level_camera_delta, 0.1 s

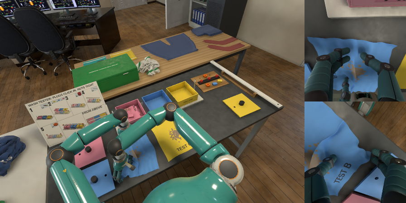R -218 831 310, -3 100 -6, -48 -7 -88, 85, tips 0 -55 145, 12 47 147, -12 48 147. L -207 811 483, 0 100 0, 94 0 35, 24, tips 0 21 145, 12 -20 146, -12 -20 147. Base. Camera 850, -6 71 70, 100 9 0

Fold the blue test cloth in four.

R499503497499500499510t500495500i500505500m500505500 L500500500500500500499t500500500i500501500m500500500 B500500500
